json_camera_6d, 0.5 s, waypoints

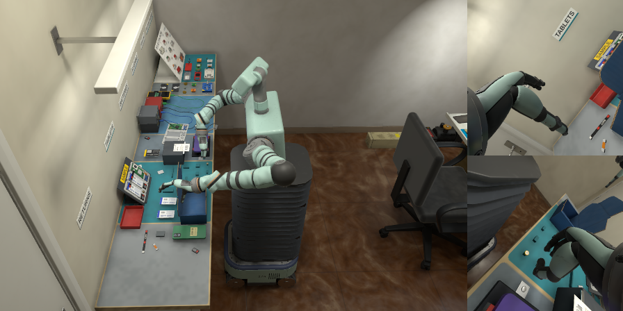R -157 3 2098, -3 75 66, 3 66 -75, 10, tips 14 23 91, 14 55 92, 5 36 63. L -251 162 1590, -56 66 50, 82 51 24, 81, tips 13 10 103, 18 -89 104, 3 -89 105. Base. Camera 1450, 0 -75 -66
{"right": {"position": [-0.157, 0.003, 2.098], "rotation": [0.999, 0.008, 0.043, 0.027, 0.658, -0.753], "gripper": 0.010, "thumb": [0.014, 0.023, 0.091], "index": [0.014, 0.055, 0.092], "middle": [0.005, 0.036, 0.063]}, "left": {"position": [-0.251, 0.162, 1.590], "rotation": [0.099, -0.547, 0.831, 0.824, 0.514, 0.240], "gripper": 0.081, "thumb": [0.013, 0.010, 0.103], "index": [0.018, -0.089, 0.104], "middle": [0.003, -0.089, 0.105]}, "base": [0.000, 0.000, 0.000]}

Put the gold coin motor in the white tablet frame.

{"right": {"position": [-0.153, 0.022, 2.101], "rotation": [1.000, -0.016, 0.021, 0.027, 0.660, -0.751], "gripper": 0.010, "thumb": [0.014, 0.023, 0.090], "index": [0.014, 0.055, 0.091], "middle": [0.005, 0.037, 0.063]}, "left": {"position": [-0.252, 0.161, 1.591], "rotation": [0.100, -0.548, 0.830, 0.822, 0.515, 0.241], "gripper": 0.081, "thumb": [0.013, 0.010, 0.103], "index": [0.018, -0.089, 0.104], "middle": [0.003, -0.089, 0.105]}, "base": [0.000, 0.000, 0.000]}
